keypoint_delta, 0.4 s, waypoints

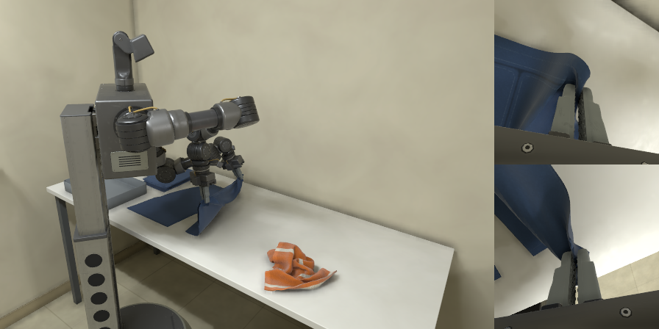R -147 670 1316, 13 99 -8, 72 -15 -68, 5. L -11 724 1691, 43 89 16, 83 -32 -45, 6. Base. Camera 850, 1 36 93, 100 -4 0

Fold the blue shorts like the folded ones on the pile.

R476484516503501494514496494 L475496513517489495513493505 B500500500
